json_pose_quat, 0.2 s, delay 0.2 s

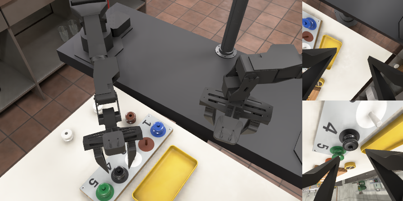R 478 -32 74, 39 39 -84, -73 68 -2, 54. L 285 172 199, -2 4 -100, -17 98 4, 66. Camera 682 208 768, -51 -33 -80, -55 84 0
{"right": {"position": [0.478, -0.032, 0.074], "rotation": [0.268, -0.384, 0.878, 0.103], "gripper": 0.054}, "left": {"position": [0.285, 0.172, 0.199], "rotation": [0.008, 0.084, -0.996, -0.022], "gripper": 0.066}}

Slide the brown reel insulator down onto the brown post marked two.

{"right": {"position": [0.421, -0.059, 0.086], "rotation": [0.255, -0.406, 0.871, 0.108]}, "left": {"position": [0.285, 0.172, 0.198], "rotation": [0.008, 0.083, -0.996, -0.022]}}
